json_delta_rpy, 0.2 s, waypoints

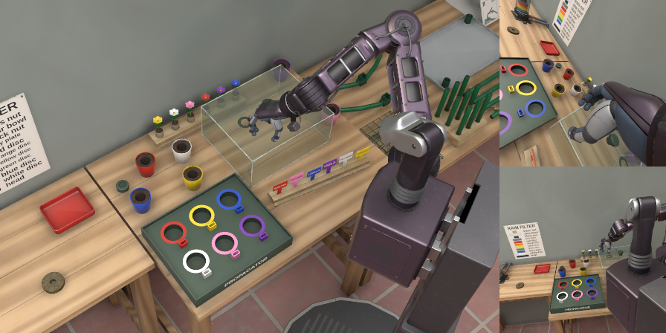R 434 -128 249, -1 8 -100, 100 6 0, 39, tips 13 15 104, 20 67 105, 5 67 104, -8 34 55, -18 33 50. Base. Camera -11 826 1511, 27 -54 -80, -87 -49 3

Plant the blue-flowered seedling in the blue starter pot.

{"arm": {"position": {"x": 31.1, "y": -70.9, "z": -15.6}, "rotation": {"roll": 0.6, "pitch": 0.0, "yaw": 1.0}, "grip": 0.62, "thumb": {"thumb_x": -0.3, "thumb_y": -7.5, "thumb_z": 0.1}, "index": {"index_x": 0.0, "index_y": 3.7, "index_z": 0.2}, "middle": {"middle_x": 0.0, "middle_y": 3.6, "middle_z": 0.4}, "ring": {"ring_x": 0.0, "ring_y": 0.1, "ring_z": 0.8}, "little": {"little_x": 0.1, "little_y": -0.6, "little_z": 0.3}}}
